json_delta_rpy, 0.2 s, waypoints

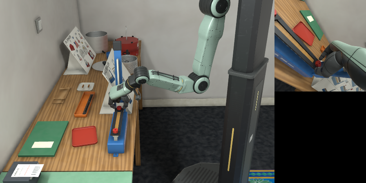R 447 347 118, 23 -30 -92, 84 54 3, 19, tips 19 29 149, 20 83 150, 8 52 89, -14 48 80. Base. Camera -492 1414 941, 54 -71 -46, -81 -59 -4

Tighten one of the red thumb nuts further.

{"arm": {"position": {"x": 0.2, "y": -1.0, "z": -0.5}, "rotation": {"roll": 0.7, "pitch": 0.0, "yaw": 11.5}, "grip": 0.16, "thumb": {"thumb_x": -0.2, "thumb_y": 0.2, "thumb_z": 0.0}, "index": {"index_x": -0.2, "index_y": -0.5, "index_z": -0.1}, "middle": {"middle_x": -0.1, "middle_y": 0.2, "middle_z": 0.3}, "ring": {"ring_x": 0.0, "ring_y": 0.1, "ring_z": 0.0}}}
